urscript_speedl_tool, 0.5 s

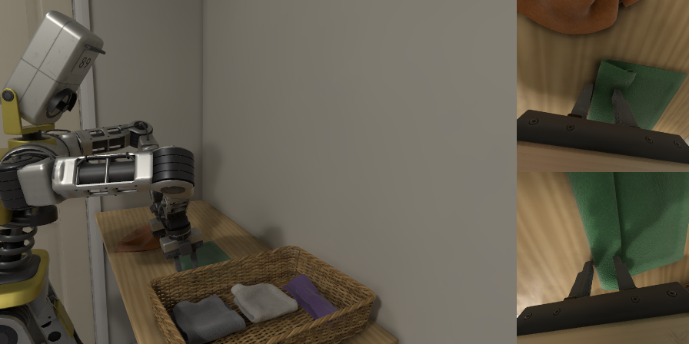R -189 508 936, 17 98 9, 86 -19 47, 34. L -267 508 1083, 17 98 8, 87 -19 46, 34. Base. Camera 532, 1 21 98, 100 -4 0

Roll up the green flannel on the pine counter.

speedl(in_tool([0.000, 0.000, 0.002, 0.00, 0.00, 0.00]), a=5) # right
rq_move(176) # right
speedl(in_tool([0.000, 0.000, 0.003, 0.00, 0.00, -0.01]), a=5) # left
rq_move(176) # left
set_base([0.000, 0.000, 0.000])
